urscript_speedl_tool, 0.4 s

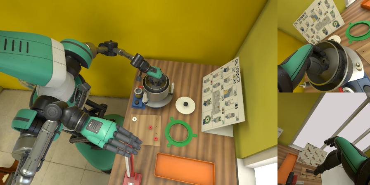R -92 558 148, 46 87 -19, 80 -50 -33, 96, tips 15 -12 123, 21 106 124, 4 106 125, -13 107 122, -28 104 102. L 31 936 601, -1 100 0, -100 -1 10, 16, tips 15 -31 124, 24 -62 125, 6 -62 125, -10 -42 56, -22 -42 51. Base. Camera 1129, -7 86 50, 100 8 0

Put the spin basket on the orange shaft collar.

speedl(in_tool([0.000, 0.000, 0.000, 0.00, 0.00, 0.00]), a=5) # right
rq_move(0) # right
set_thumb([0.000, 0.000, 0.000]) # right
set_index([0.000, 0.000, 0.000]) # right
set_middle([0.000, 0.000, 0.000]) # right
set_ring([0.000, 0.000, 0.000]) # right
set_little([0.000, 0.000, 0.000]) # right
speedl(in_tool([0.000, 0.000, 0.013, 0.00, 0.00, 0.00]), a=5) # left
rq_move(252) # left
set_thumb([0.000, 0.000, 0.000]) # left
set_index([0.000, 0.000, 0.000]) # left
set_middle([0.000, 0.000, 0.000]) # left
set_ring([0.000, 0.000, 0.000]) # left
set_little([0.000, 0.000, 0.000]) # left
set_base([0.000, 0.000, 0.000])
